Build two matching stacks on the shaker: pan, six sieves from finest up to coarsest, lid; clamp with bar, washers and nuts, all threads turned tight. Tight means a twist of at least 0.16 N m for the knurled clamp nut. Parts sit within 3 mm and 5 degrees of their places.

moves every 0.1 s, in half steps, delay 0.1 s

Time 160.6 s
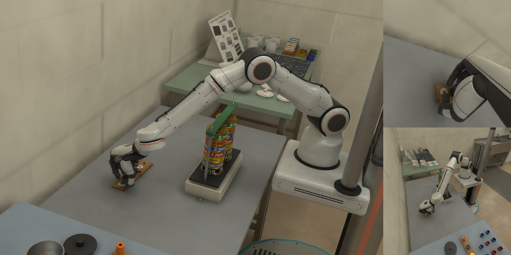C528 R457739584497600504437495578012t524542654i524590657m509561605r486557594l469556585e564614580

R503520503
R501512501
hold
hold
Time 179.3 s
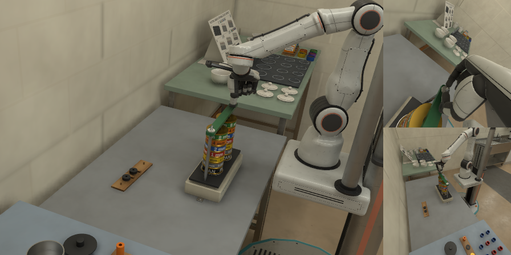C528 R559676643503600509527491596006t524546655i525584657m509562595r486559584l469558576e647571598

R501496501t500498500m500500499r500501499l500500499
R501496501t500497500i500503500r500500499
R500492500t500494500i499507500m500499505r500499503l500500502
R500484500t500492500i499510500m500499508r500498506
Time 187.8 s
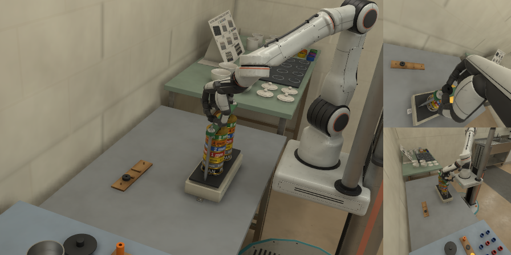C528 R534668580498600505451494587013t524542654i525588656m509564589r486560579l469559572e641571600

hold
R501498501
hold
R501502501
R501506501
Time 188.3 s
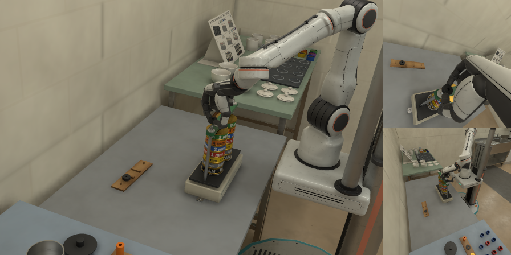C528 R535669580498600505452495587013t524542654i525588656m509564589r486560579l469559572e640571600

R503510503
R503510503
R500510503
R501510501
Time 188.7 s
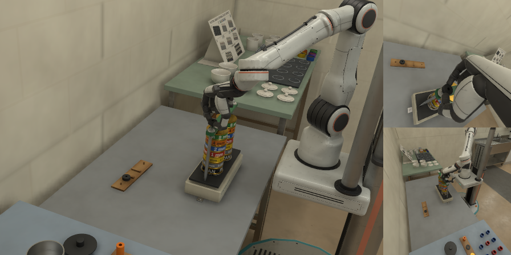C528 R535671580498600505452495587013t524542654i525588656m509564589r486560579l469559572e640571600

R501510501
R501510501
R501510501
R501508501
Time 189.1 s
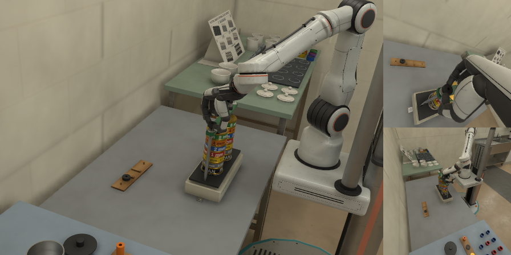C528 R535673580498600505452495587013t524542654i525588656m509564589r486560579l469559572e639571599

R501498501
hold
hold
hold
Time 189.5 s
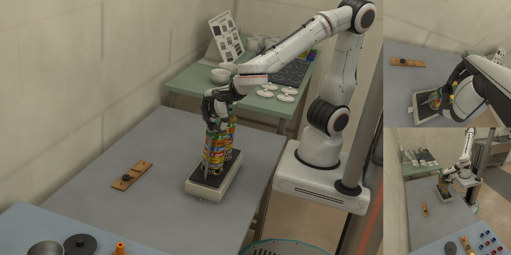C528 R535673580498600505452495587014t524541654i525589657m509564589r486561580l469559572e639571599

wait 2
Rt501508497i501492496r500501500
Rt501503499i501496499
Rt500499500i500501500r500499500
Rt500499500r500499500
Rt500498500i500502500
hold
Ri500501500
Rt500499500
R503500503t500501500
R517500509
R532498516i499501500m500499503r500499502l500499502
R514496517m500498507l501498505
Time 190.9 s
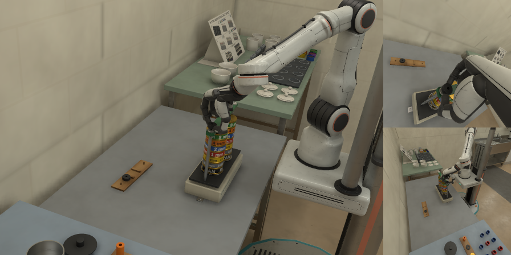C528 R537674581498600505452495587016t524540654i525591657m509564589r486560580l469559572e642571601

R480498511i500501500m500498510r500498508l500498504
R459500492500500500500m500499510r500499506l502496505
R457500472m500500508l501497505
R478502471t504504500r500500503
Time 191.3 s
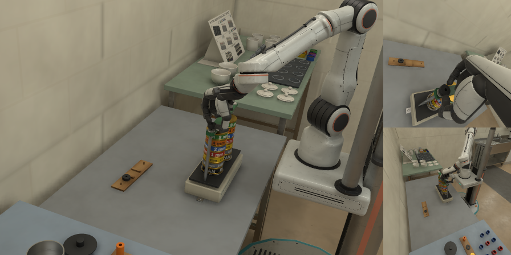C528 R534673582498600504452495587019t521537655i524592657m509561599r486558586l469556577e639571599

R510502479t503505500r500500503
R538498502t501501500m500500501l501501502
R549498522m500500502r499500503
R533500532r499500503l500501502
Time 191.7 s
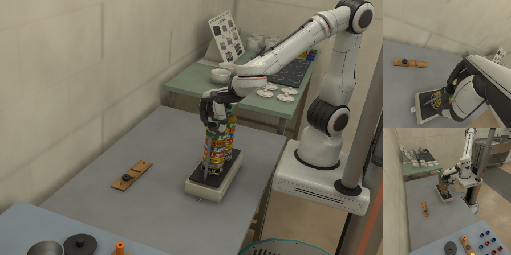C528 R534674578497600505452494587016t525541655i524595658m509562603r486558590l470555581e638571598

R504498530i500497498l500500502
R472498511i500499499
R452498488r500499501
R461500471t501501500
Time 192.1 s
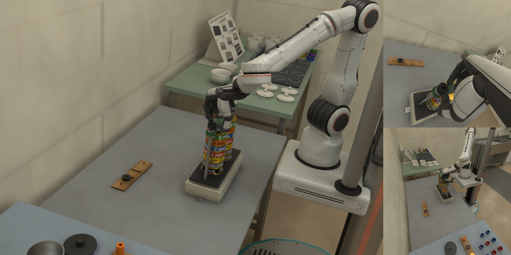C528 R536674583498600504452495587016t523539655i525592656m509561605r485558593l470555584e641571600

R485502470t503505499
R519500485t501504499
R545498506t501501500
R543498528t499500500
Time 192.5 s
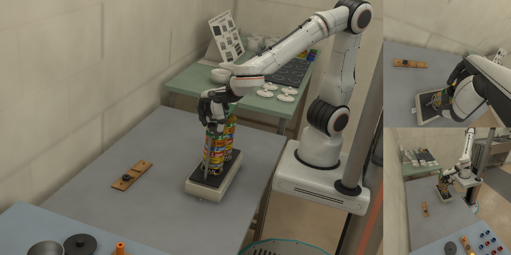C528 R533674577498600505452494587015t525541654i525593656m509561605r486557593l470555584e636571597

R531500534t500499500
R494498523
R465498507
R455500485
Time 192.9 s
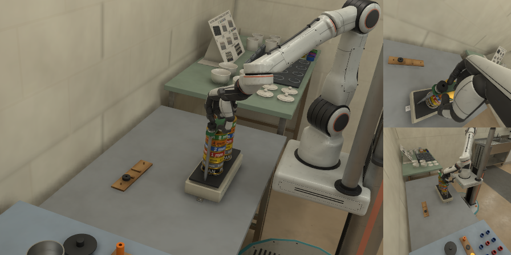C528 R538673583497600504452495587015t524541654i525593656m509562605r486557593l470555584e642571601

R464500468t502503500
R492502474t503505499
R526500489t501503500
R545498512t500501500
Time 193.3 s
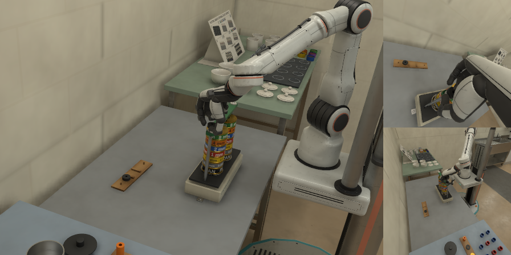C528 R531674578498600505452495587016t524540655i525593656m509562605r486557593l470555584e635571597

R546498530i500499500
R522500531t500499500
R487498521t500499500i500498500
R460498499
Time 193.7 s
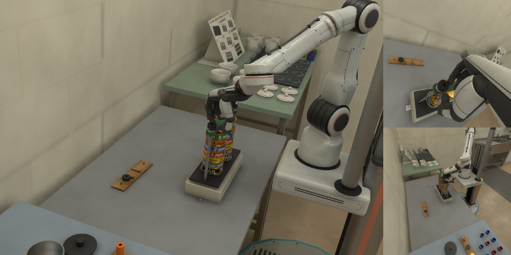C528 R539674582497600504452495587015t524541655i525593656m509562605r486557593l470555584e643571601

R454500478
R471500470
R500502475t502505499
R533500496
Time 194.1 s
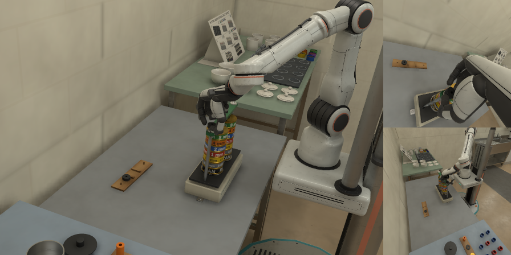C528 R531674579498600505452495587017t524539655i524592657m509562605r486557593l470555584e636571597

R551498518t500501500
R539498532t500499500i500499499
R514498531i500497498
R479498515i500499499
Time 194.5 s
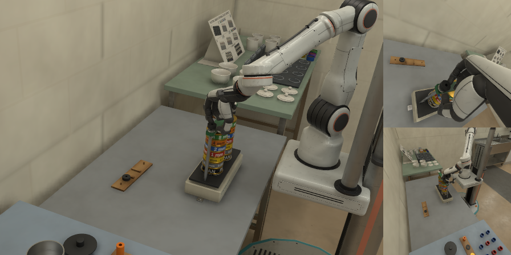C528 R538674581497600505452495587015t525541655i524593657m509562605r486557593l470555584e642571601

R456500495
R459500475
R475500468t503505500
R509502480
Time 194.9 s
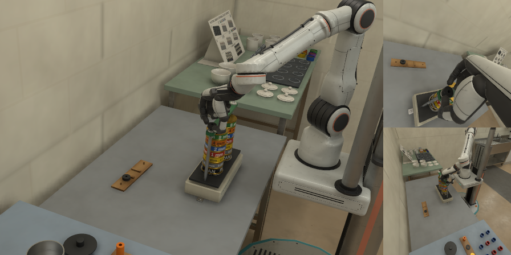C528 R532674580498600505452495587019t523537655i524593656m509562605r486557593l470555584e637571598

R540500501
R546498522
R539498535t500499500i500497500
R522498526
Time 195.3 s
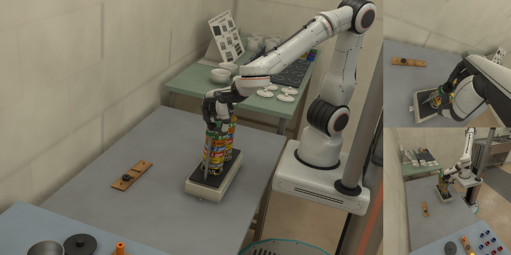C528 R537674579497600505452494587016t525541655i524595657m509562605r486557593l470555584e640571600

R508500511i500499500
hold
hold
hold
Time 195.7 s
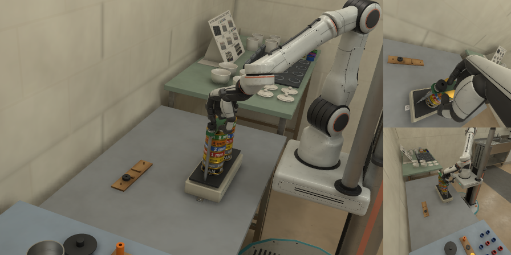C528 R540674583497600505452495587016t525540655i524593657m509562605r486557593l470555584e644571602

hold
R500498503
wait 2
R480498503
R459498501
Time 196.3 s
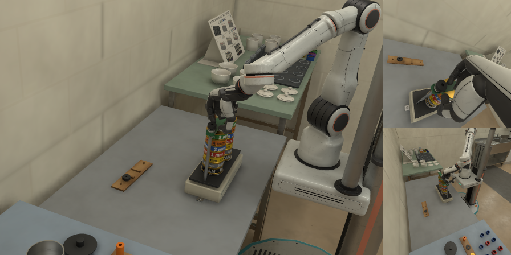C528 R539674583498600505452495587016t525540655i524593657m509562605r486557593l470555584e644571602

R454500484
R462500470t502503499
R491502473t503506499
R524502488
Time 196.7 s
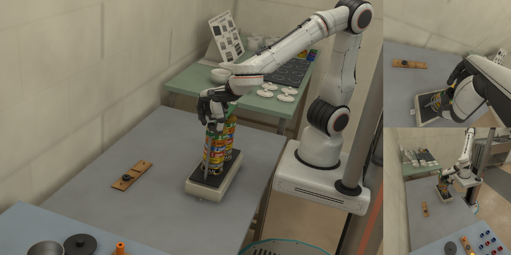C528 R531674578498600505452495587016t524539655i524593657m509562605r486557593l470555584e636571597

R547498511t500501500
R545498529
R522498531t499499500
R488498522
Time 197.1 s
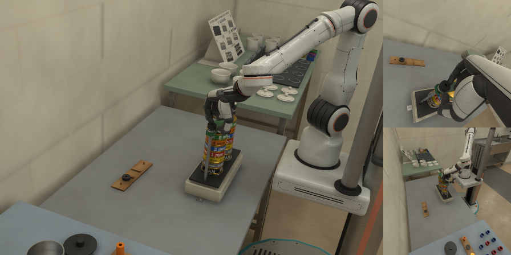C528 R538674581497600505452495587015t525541655i524593657m509562605r486557593l470555584e641571600

R462500501
R455500479
R469500468t504503500
R498502475t504505499
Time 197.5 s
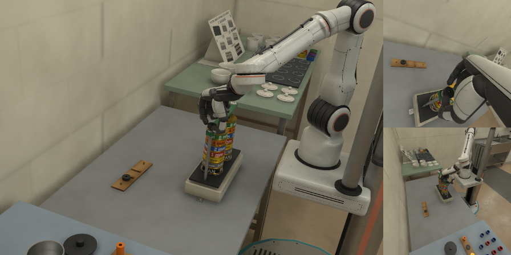C528 R531674579498600505452495587017t523539655i524593657m509562605r486557593l470555584e636571597

R531500495t501502500
R549498516
R538498530t499500500
R514498531
